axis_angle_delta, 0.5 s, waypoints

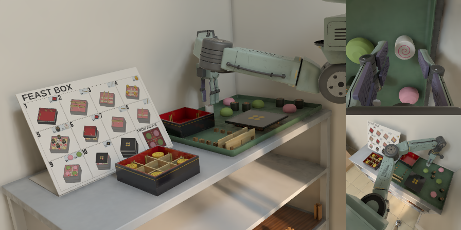R 823 -126 69, 3 0 -100, 100 -3 3, 46. Base. Camera -222 1027 458, 71 -64 -28, -69 -72 -10

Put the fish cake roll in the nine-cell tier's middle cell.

position: 0.4 0.6 -1.9; rotation: -0.63 0.78 0.05 0.5
base: 0.0 0.0 0.0
